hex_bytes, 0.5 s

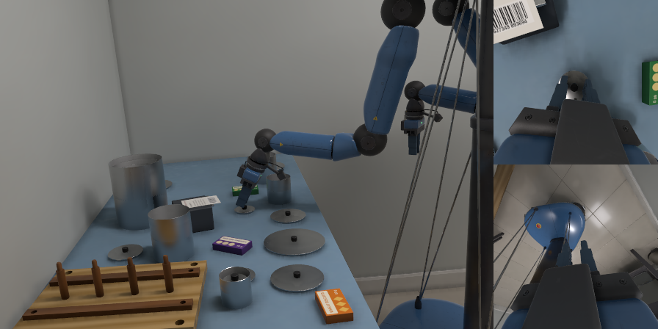R 592 477 1747, 0 100 0, 57 0 82, 21. L -57 537 1501, -41 91 9, 22 1 97, 32. Base. Camera 574, -2 27 96, 100 8 0

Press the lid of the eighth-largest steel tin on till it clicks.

800800800800800800C767C480388C7EE8007F5FFF800800800
